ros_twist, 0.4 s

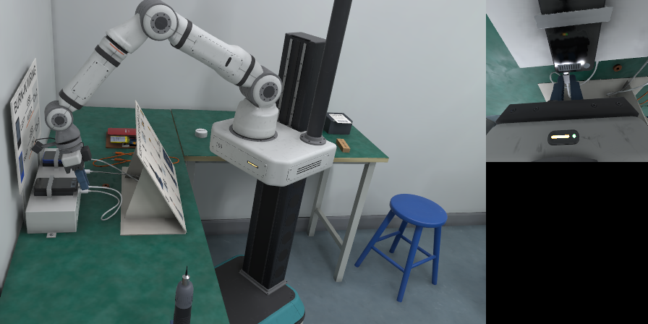R 582 -170 106, -24 14 -96, -52 -86 0, 11. Base. Camera 1149 941 828, -67 -60 -44, -70 70 13

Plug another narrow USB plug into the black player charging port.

twist: {linear: {x: 0.011, y: -0.006, z: -0.001}, angular: {x: 0.00, y: 0.00, z: 0.00}}
gripper: {position: 0.000}
cmd_vel: {linear: {x: 0.000, y: 0.000}, angular: {z: 0.000}}
